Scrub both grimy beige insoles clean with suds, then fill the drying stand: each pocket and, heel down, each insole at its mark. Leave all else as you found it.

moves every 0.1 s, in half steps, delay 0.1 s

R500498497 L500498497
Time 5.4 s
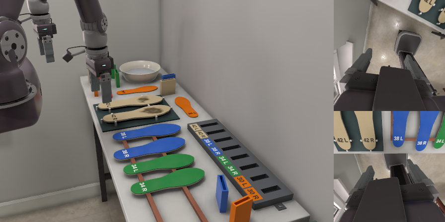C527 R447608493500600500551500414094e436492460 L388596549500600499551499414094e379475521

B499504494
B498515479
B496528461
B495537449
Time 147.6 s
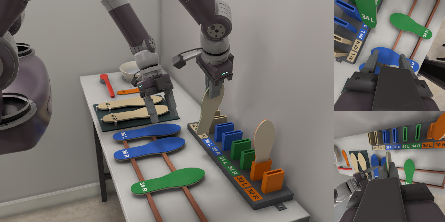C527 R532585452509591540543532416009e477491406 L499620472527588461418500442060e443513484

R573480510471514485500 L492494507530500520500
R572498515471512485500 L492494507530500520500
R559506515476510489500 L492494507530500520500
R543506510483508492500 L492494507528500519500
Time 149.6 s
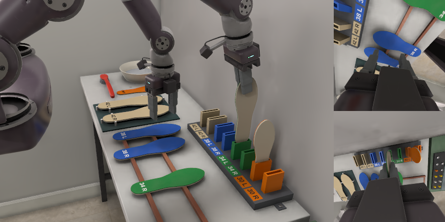C527 R553587455523597509535501406009e485505418 L497617475500600500419500442060e453506473

hold
hold
hold
hold
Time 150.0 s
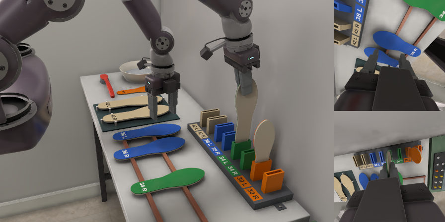C527 R553587455523597509535501406009e485505418 L497617475500600500419500442060e453506473

R497516500
R497534500
R498546499
R497546498
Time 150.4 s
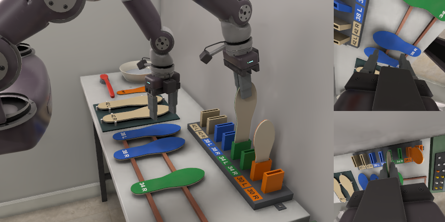C527 R553591455523597509535501406009e486507418 L497617475500600500419500442060e453506473

R497538498
R496528499
R497514500
R497508500
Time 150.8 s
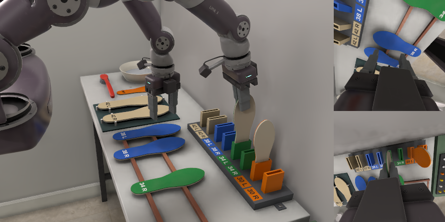C527 R553600455523597509535501406009e487512419 L497618475500600500419500442060e453506473

hold
hold
hold
R498504499500500500519
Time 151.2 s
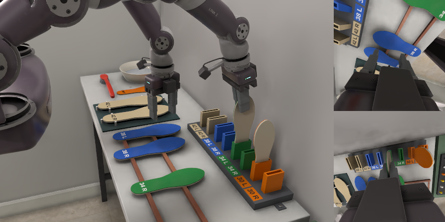C527 R553600455523597509535501406009e487512419 L497617475500600500419500442060e453506473

hold
R498500499
hold
hold
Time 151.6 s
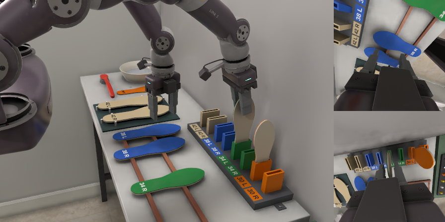C527 R553601455523597509535501406028e487513419 L497618475500600500419500442060e453506473

hold
hold
hold
hold
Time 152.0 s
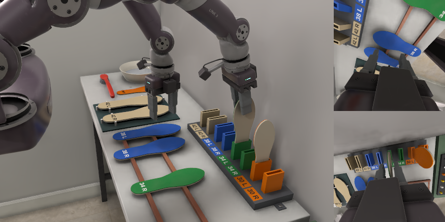C527 R553601455523597509535501406028e487513419 L497617475500600500419500442060e453506473

hold
hold
hold
R492474497 L497504488500490500504
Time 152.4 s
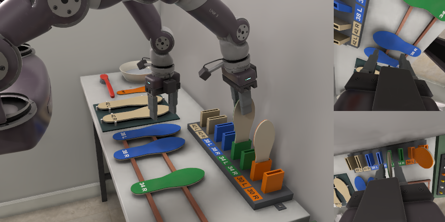C527 R553601455523597509535501406028e487513419 L497617475500600500419500442060e453506473

R486450495 L495510474500480500500
R485428493 L495516461500472500500
R486424489 L494520452500466500500
R499448469 L496522449500462500500
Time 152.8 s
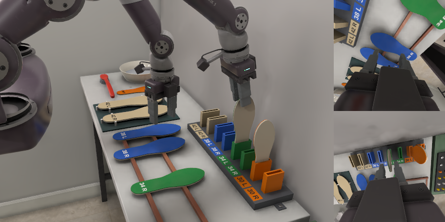C527 R552592454523597509535501406028e484506418 L497620470500600500426500432060e453507470

R513482447 L496522449500460500500
R519508442 L496522449498460499500
R517516452 L495522448498462499500
R506512472 L495520448500462500500
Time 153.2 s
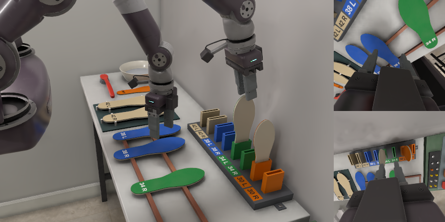C527 R554587445523597509535501406028e484501413 L496625459500600500449500414064e455511464

L495520451500462500500
L495520451498462499500
L495520451498462499500
L495520451498462499500
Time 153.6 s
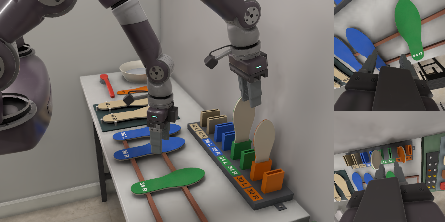C527 R555588442523597509535501406028e485501411 L496630449499600501475501403064e456515457

L495522451498462499500
L496522449498460499500
L493522450498460499500
L493520450498462499500
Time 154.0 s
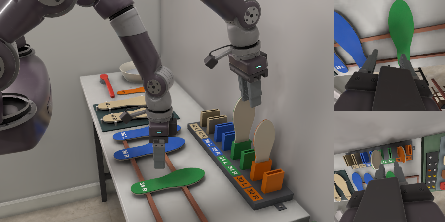C527 R555588442523597509535501406028e485502411 L495635438500600501503501400064e456520450

L495520451497464500500
L495516461499470502500
L496512472500478500500
L498504486498488499500
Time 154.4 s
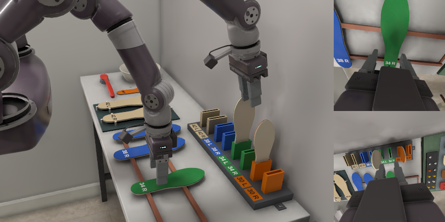C527 R555588442523597509535501406028e485502411 L494639428499600500529501404064e456526444

hold
hold
L497498500
hold
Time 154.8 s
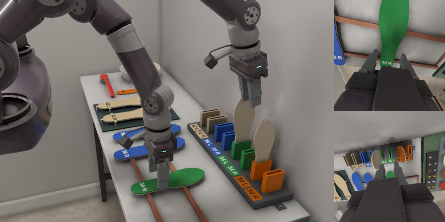C527 R555588442523597509535501406028e485502411 L494640426500600500534500406064e456527443

hold
L496512502
L495526504501500498500
L495530504
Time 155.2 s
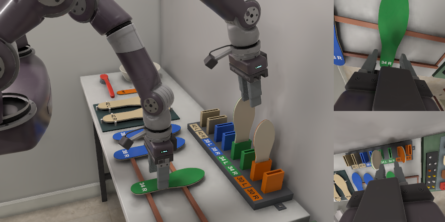C527 R555588442523597509535501406028e485502411 L494641426499600500534500406064e456527443

L496526502
L497514500
hold
L499498502
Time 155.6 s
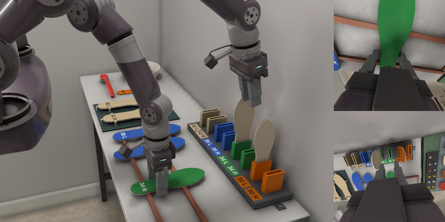C527 R555588442523597509535501406028e485502411 L494646426500600500534500406064e457532442

L499498502500500500478
hold
hold
hold
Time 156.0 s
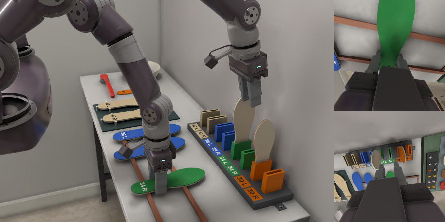C527 R555588442523597509535501406028e485502411 L494646426500600500534500406045e457532442

L497498500500500500496
hold
hold
hold
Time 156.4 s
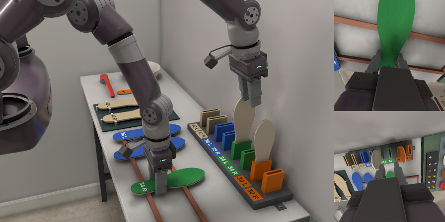C527 R555588442523597509535501406028e485502411 L494646426500600500534500406046e457532442

hold
L499472502500502497500
L499444502499508494500
L499430502501518488500
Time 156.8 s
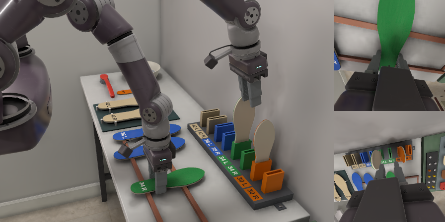C527 R555588442523597509535501406028e485502411 L494645426501600500534500406046e456530443

L502430501503526482500
L503432500504532478500
L504434501504532478500
L508440506503532480500
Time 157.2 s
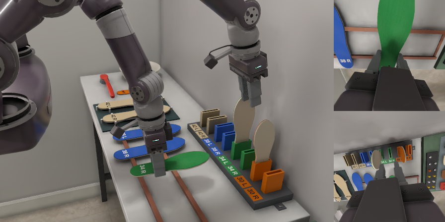C527 R555588442523597509535501406028e485502411 L495630426513599500516498401046e451516443

L512448514501532478500
L522468527499532479500
L530488540496532479500
L535500550494532478500
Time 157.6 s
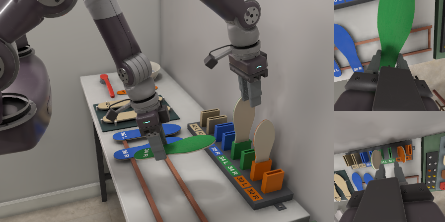C527 R555588442523597509535501406028e486502411 L498620429528596496492498400046e446507447

L537502554494532478500
L537502554494532478500
L538502552494532478500
L537502551493532477500
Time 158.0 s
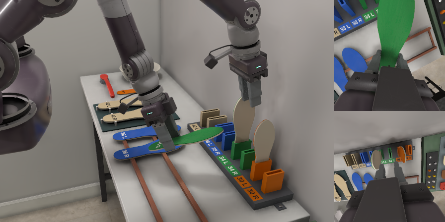C527 R555588442523597509535501406028e485502411 L506621440540590484468497405046e452506457

R494496501500498500506 L531502552491532478500
R479498501508496503500 L518502552491532478500
R462500504517494508500 L504502551490532480500
R444502505526490512500 L485504549488532483500
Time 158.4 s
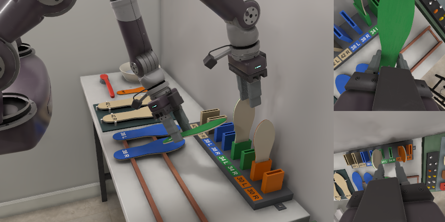C527 R554588442523597510536501407034e485500410 L512621449547583470449498414046e457510470

R429502504531488516500 L471504548485532483500
R424502504532488517500 L463506548485532483500
R422502506532488517500 L462506546484530485500
R424504507534486518500 L468504538487526487500
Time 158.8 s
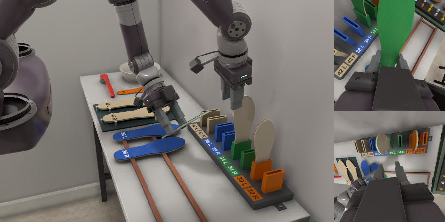C527 R542589443512595529541522412034e482495404 L509622459548573451430499429046e458515486

R425502506534486518500 L475502529492520491500
R425500503534486518500 L486502515495510496500
R426500504532488517500
R438498503529490515500 L498498499
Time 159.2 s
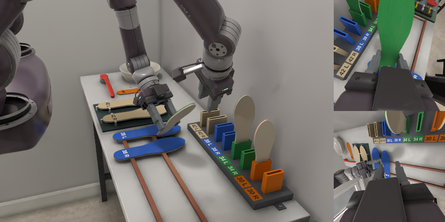C527 R527590444497586551545547424034e480494399 L503624467544564437418499442046e457520496

R453498502523492510500
R473498502
R489498501503498502500
hold
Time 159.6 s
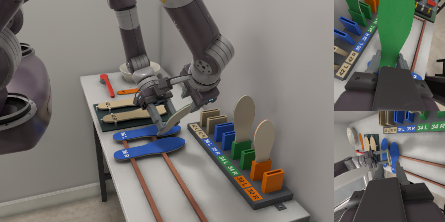C527 R515590445487574566545564437034e480495396 L503624467544564437418499442046e457520497

hold
R496512509502498501500
R493522520
R492528527502500501500
